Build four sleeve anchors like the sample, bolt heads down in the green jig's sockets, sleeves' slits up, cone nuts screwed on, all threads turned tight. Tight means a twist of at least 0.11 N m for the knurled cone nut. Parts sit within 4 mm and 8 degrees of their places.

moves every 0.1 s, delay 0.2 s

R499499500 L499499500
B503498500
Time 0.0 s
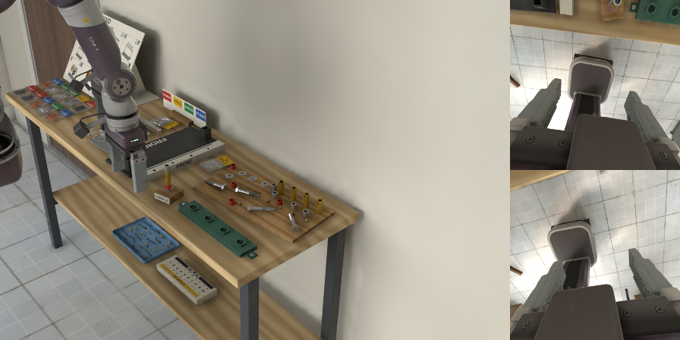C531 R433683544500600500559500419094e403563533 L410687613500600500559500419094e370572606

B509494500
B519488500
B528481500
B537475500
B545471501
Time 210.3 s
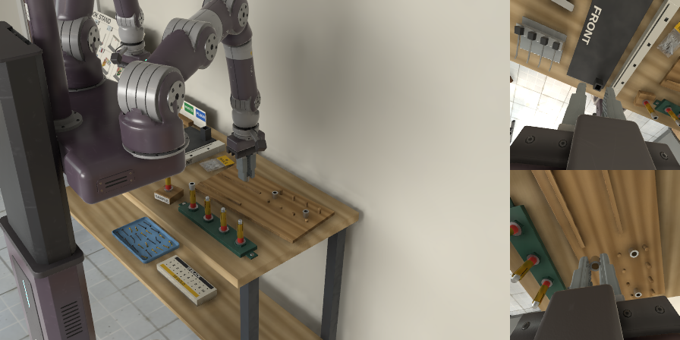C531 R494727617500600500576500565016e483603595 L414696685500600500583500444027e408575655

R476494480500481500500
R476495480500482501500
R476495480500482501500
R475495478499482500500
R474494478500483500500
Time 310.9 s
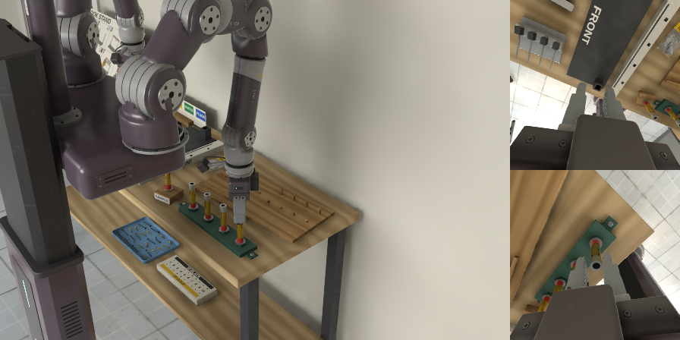C531 R493727571500600501519501402024e497601575 L414696685500600500583500444027e407576653

R500499499500445500500
R500500498500445500500
R499500498501446500500
R499499499501446500500
R500499499500446499500
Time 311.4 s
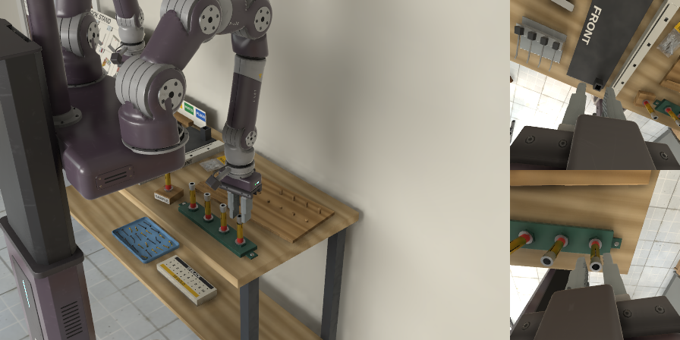C531 R493728571500600501596500471024e497601574 L414696685500600500583500444027e407576653

R500499499500446499500
R500500499500446500500
R500500499500446500500
R500499499500446500500
R500499499501446499500
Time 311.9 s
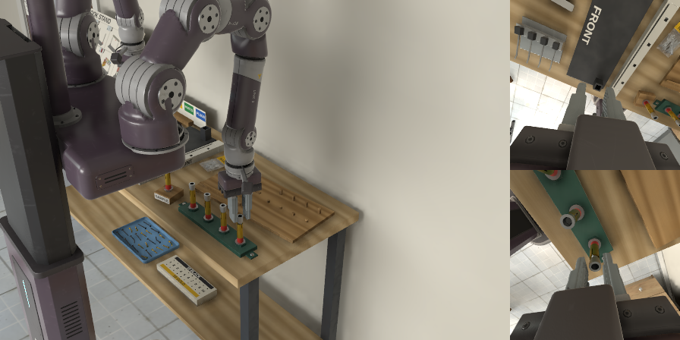C531 R493728571500600500577500564024e496601574 L414696685500600500583500444027e407576653

R500499499501446499500
R500500499500446500500
R500500499500446500500
R500499499500449500500
R499499499500467500500
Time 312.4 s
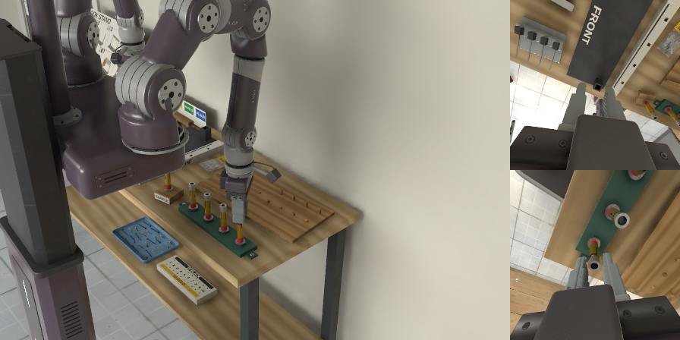C531 R493728571500600500500500600024e496601574 L414696685500600500583500444027e407576653

hold
hold
hold
R500499498501500500476
hold
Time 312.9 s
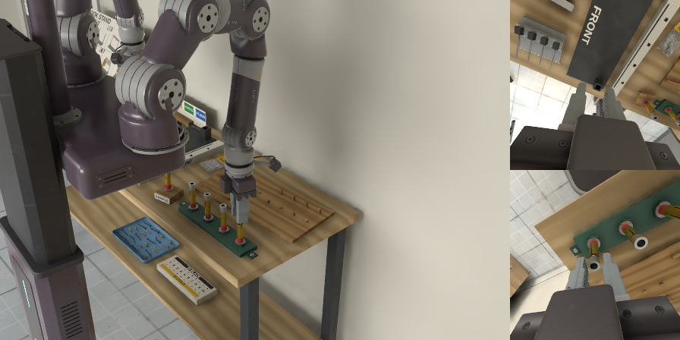C531 R493727571500600500462500593024e495601574 L414696685500600500583500444027e407576653

hold
hold
R500500499500512500500
R500500499500533500500
R500500499500549500500
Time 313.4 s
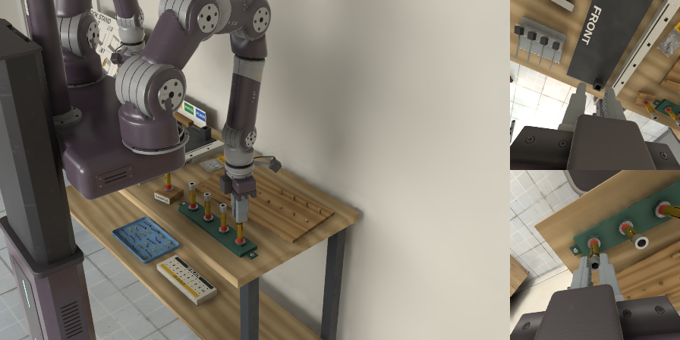C531 R493727571500600501474499596015e496601574 L414696685500600500583500444027e407576653

R500500499500554500500
R500500499500554500500
R500500499500554500500
R500500499500554501500
R500500499500554501500
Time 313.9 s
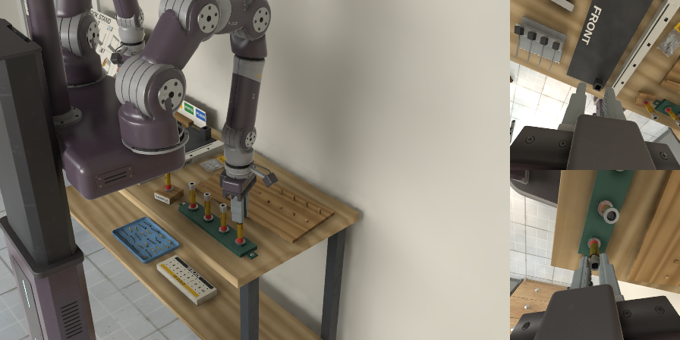C531 R493727571501600501557499582015e496601574 L414696685500600500583500444027e407576653

R500500499500555500500
R499500499500555500500
R499500499500554501500
R500500499500554501500
R500500499500554501500
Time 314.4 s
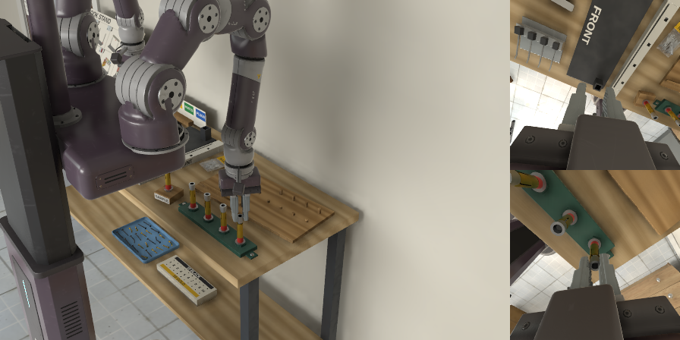C531 R493728571500600500599500488015e496601574 L414696685500600500583500444027e407576653

R500500499500555500500
R499500499500555500500
R499500499500554500500
R500500499501554500500
R500500499501554500500
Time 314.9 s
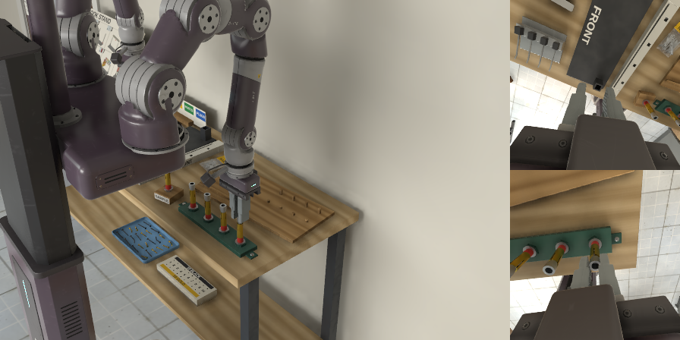C531 R493728571501600500545500411015e496601575 L414696685500600500583500444027e407576653

R500500499501555501500
R500500499500555501500
R500500499500554500500
R499500499500554500500
R499500499500555500500
